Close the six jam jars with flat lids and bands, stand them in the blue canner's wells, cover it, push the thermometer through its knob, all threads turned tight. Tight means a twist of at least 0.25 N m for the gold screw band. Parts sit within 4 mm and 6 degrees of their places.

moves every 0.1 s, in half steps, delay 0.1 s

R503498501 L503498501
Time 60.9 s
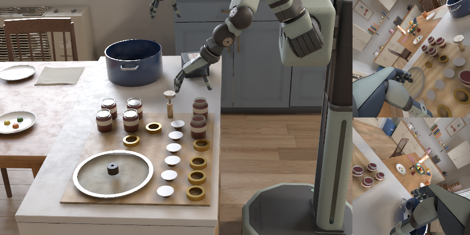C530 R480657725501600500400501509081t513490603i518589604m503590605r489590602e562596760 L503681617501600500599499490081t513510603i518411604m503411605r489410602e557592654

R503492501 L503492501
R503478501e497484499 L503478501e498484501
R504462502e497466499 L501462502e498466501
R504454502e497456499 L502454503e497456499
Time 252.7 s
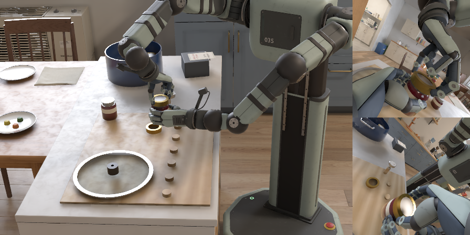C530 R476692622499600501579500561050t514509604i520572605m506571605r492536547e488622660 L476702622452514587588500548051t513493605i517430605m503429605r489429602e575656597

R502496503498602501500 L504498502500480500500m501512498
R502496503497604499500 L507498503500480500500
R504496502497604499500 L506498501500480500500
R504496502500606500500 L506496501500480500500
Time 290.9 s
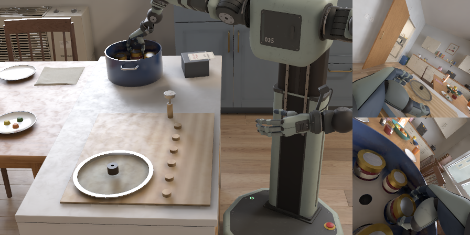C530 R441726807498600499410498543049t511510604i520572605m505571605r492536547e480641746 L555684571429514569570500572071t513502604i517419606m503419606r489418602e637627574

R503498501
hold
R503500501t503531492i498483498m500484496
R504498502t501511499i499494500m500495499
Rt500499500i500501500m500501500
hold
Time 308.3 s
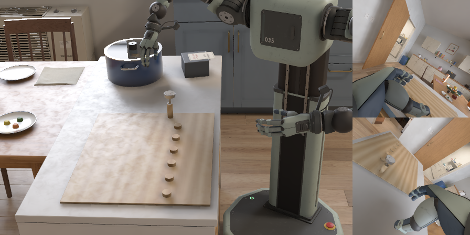C530 R465706723499600501464500407060t513503604i520576605m506576606r492534555e481606719 L555684570429514569570500572071t513502604i517419606m503419606r489418602e636627574

R552508378499446498500
R552508378499446498500
R553508380501446497500
R548512393501452497500
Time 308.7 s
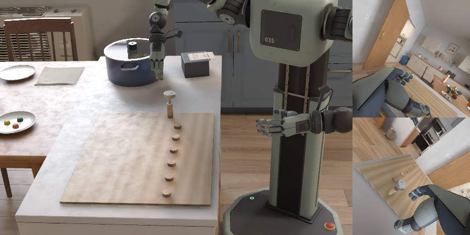C530 R476708698500600500503500400060t513503604i520576605m506576606r492534555e481603701 L555684570429514569570500572071t513502604i517419606m503419606r489418602e637627574

R541514409500460500500
R528514439498472501500
R515512469499486498500
R505508490499494498500
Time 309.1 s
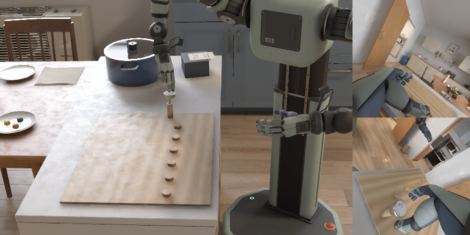C530 R482711683500600500524500403060t513503604i520576605m506576606r492534555e482604690 L555684570429514569570500572071t513502604i517419606m503419606r489418602e637627574

R502502499
hold
hold
hold
hold
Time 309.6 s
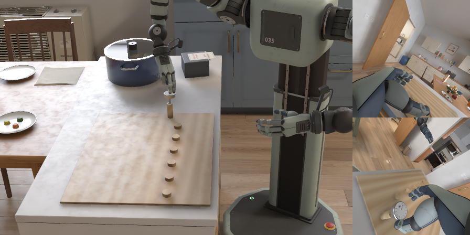C530 R482712683500600500525500403060t513503604i520576605m506576606r492534555e482604690 L555684570429514569570500572071t513502604i517419606m503419606r489418602e637627574

R499500503
R498500504
hold
hold
hold
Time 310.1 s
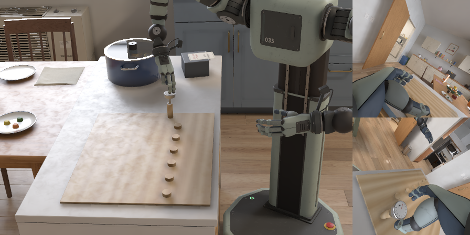C530 R482712683500600500525500403060t513503604i520576605m506576606r492534555e482604691 L555684570429514569570500572071t513502604i517419606m503419606r489418602e637627574

R501518502t500504500i500497500m500497500
R501534502t500505500i500496500m500495500
R501536502t500505500i500496500
R501524502t500505500i500495500m500495500
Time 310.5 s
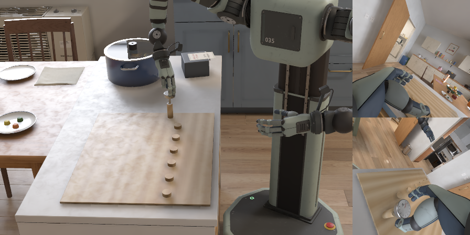C530 R482717683500600500525500403052t513507604i520572605m506572606r492534555e479609692 L555684570429514569570500572071t513502604i517419606m503419606r489418602e637627574

Rt500505500i500495500m500495500
Ri500495500m500495500
Rt500504500i500495500m500494500
Rt500504500i500495500m500494500
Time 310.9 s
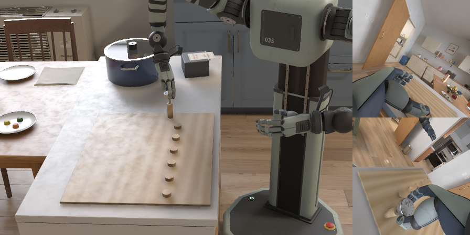C530 R482718683500600500525500403042t513512604i520566605m506566606r492534555e478610692 L555684570429514569570500572071t513502604i517419606m503419606r489418602e637627574

R501500502t500504500i500495500m500497500
R501498502t500499500i500495500m500500499
R501486502t500505500i500498500m500496499
R501470502t501514498i499495499m500492498r500500498
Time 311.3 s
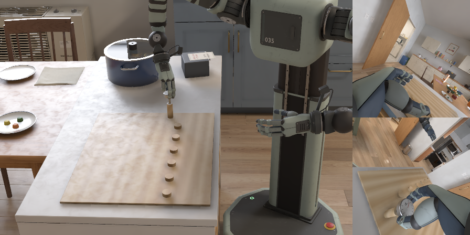C530 R481718683500600500525500403040t513511605i520563606m506564605r492534555e479609692 L555684570429514569570500572071t513502604i517419606m503419606r489418602e637627574

R503446501t502522495i499492498m499489497
R502424503500502500500t502523495i499491498m499489497r500500497
R496416517500508500500t501523495i499489498m499488497
R491420534500516500500m500487496r500500498
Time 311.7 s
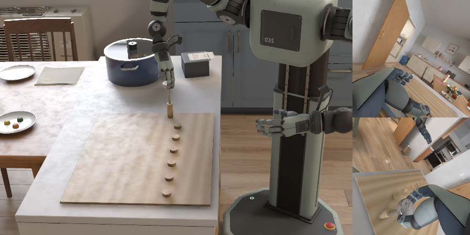C530 R481704684500600500523500403037t513514604i520563605m505563605r492534553e487598691 L555684570429514569570500572071t513502604i517419606m503419606r489418602e637627574

R476438566500530500500r500500498
R463454593500544500500r500500498
R454466613500552500500
R450470622500558500500r500500498
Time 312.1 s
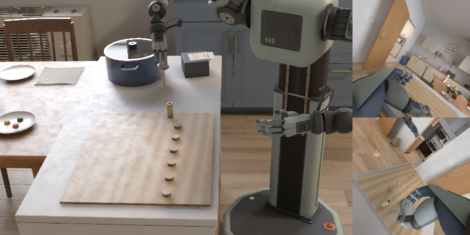C530 R475694698500600500499500400037t513513605i520563605m505563605r492534551e491592699 L555684570429514569570500572071t513502604i517419606m503419606r489418602e637627574

R452472624500560500500
R453472623500558500500
R453472623500558500500r500501498
R452472621501558502500e509506558
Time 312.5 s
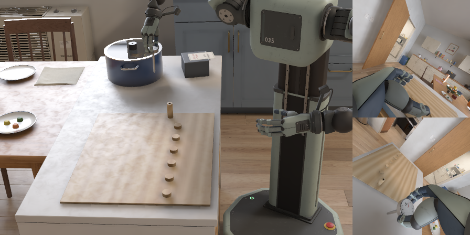C530 R465688724500600500457500409037t513513605i520562605m505563605r492534549e493591716 L555684571429514569570500572071t513502604i517419606m503419606r489418602e637627574

R452472621501560502500e504512547
R452470621501560502500e497518540
R451470620500558500500r499501499e496520538
R452470621500558500500e489526535
